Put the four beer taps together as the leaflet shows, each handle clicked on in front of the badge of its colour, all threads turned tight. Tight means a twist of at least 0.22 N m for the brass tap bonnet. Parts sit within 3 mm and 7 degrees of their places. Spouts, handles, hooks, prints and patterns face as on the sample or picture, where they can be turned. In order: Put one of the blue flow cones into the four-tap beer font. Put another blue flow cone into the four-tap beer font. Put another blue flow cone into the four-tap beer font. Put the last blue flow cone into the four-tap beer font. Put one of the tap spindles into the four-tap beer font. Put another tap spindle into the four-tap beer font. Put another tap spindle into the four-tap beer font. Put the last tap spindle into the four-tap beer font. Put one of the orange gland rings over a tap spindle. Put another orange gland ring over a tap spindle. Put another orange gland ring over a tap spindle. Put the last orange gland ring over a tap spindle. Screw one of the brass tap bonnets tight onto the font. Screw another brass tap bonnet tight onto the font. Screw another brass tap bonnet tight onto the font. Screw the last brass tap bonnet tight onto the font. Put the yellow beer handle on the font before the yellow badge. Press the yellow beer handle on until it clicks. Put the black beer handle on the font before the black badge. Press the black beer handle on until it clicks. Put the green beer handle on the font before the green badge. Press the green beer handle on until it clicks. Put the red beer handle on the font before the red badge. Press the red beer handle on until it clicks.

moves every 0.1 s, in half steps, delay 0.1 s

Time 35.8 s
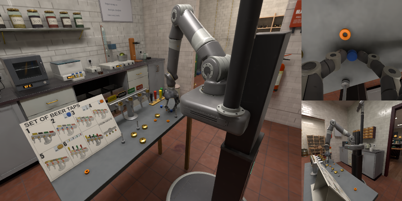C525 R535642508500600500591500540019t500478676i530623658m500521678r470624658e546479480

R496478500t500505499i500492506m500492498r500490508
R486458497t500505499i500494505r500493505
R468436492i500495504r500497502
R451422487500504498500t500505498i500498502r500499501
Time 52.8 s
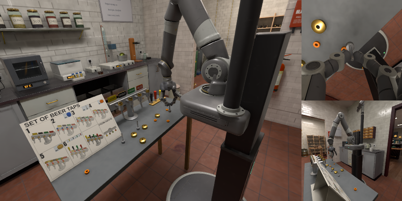C525 R526614483508600500600492499003t500486676i530605672m500512678r470605671e539457443

R415446477i500497501
R415446477i500497501r500495503
R417446475i500495502r500495502
R419444475
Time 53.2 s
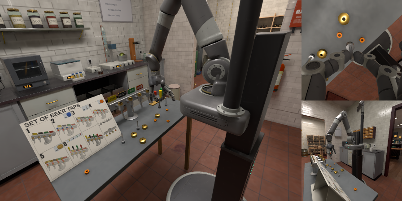C525 R508602477508600500600492500003t500486676i530599674m500512678r470598675e540453433

R419442475
R417444475
R415448473
R413454473
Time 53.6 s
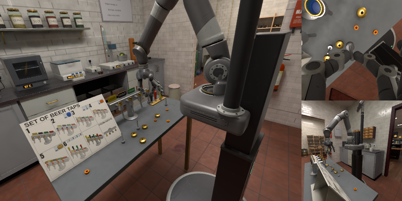C525 R489589472508600500600492499003t500486676i530596676m500512678r470594676e540452427

R409460474
R407464476
R405470476
R405478474
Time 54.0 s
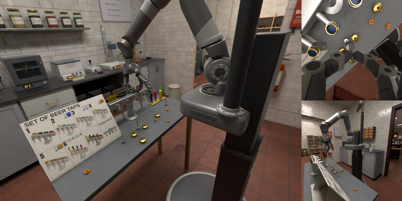C525 R469580466509600500600491499003t500486676i530596676m500512678r470594676e533454425

R411486477
R423494481
R447502489
R468508492
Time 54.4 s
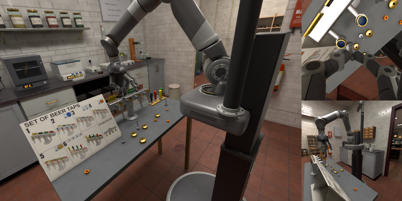C525 R450576461509600500600491499003t500486676i530596676m500512678r470594676e523461425

R486506495
hold
hold
hold
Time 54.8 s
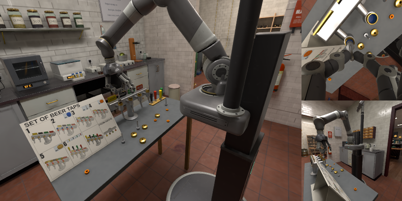C525 R445578460508600500600492500003t500486676i530596676m500512678r470594676e519463425

R498502500
R496504500
R498510500
R500516500
